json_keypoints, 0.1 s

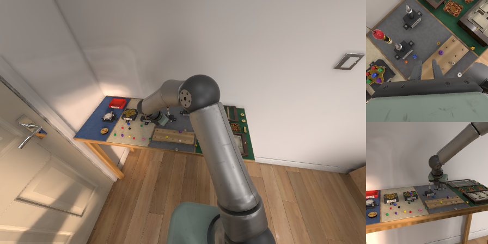R 539 329 107, 40 -32 -86, -63 -77 -1, 26. Camera 9 161 743, 65 10 -76, 15 -99 0
{"arm": {"points": [491.7, 367.2, 210.0, 553.9, 346.5, 106.9, 524.8, 311.1, 106.7]}}

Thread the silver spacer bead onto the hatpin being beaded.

{"arm": {"points": [451.8, 342.3, 187.2, 513.3, 321.2, 83.8, 484.2, 285.8, 83.8]}}
